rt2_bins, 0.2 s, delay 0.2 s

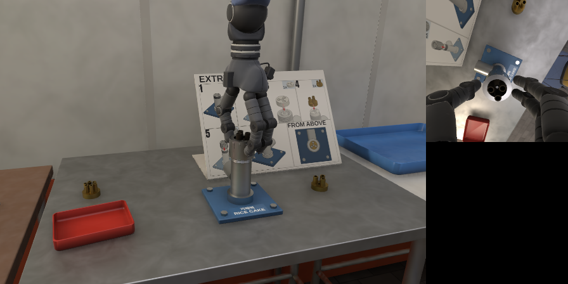R 779 -77 159, 1 0 -100, -100 -5 -1, 64, tips 0 -44 177, 15 43 178, -15 43 178. Camera 208 360 401, 80 -51 -33, -53 -85 1

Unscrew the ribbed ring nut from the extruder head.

0 128 129 129 127 130 55 147 128 128 128 128 128 128 128 128 128
